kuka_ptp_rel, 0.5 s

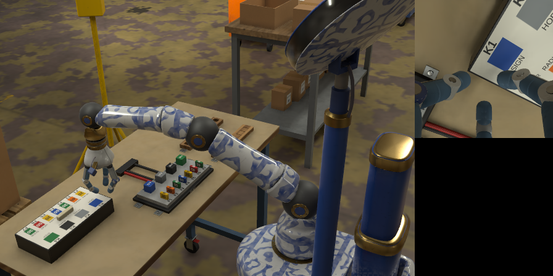R joints -16 51 2 40 -1 89 18, 641 179 96, 0 0 -100, 100 -1 0, 33, tips 0 -24 146, 21 12 146, -21 12 146. Torso joints 422. Base. Camera -333 1127 1023, 46 -73 -50, -86 -51 -3

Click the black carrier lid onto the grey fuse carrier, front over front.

PTP_REL {A1 0.04, A2 -0.13, A3 0.01, A4 0.21, A5 0.01, A6 -0.09, A7 -0.03}
GRIP(32.8)
SET_base({forward 46.4, left 106.5, turn_left 0.08})
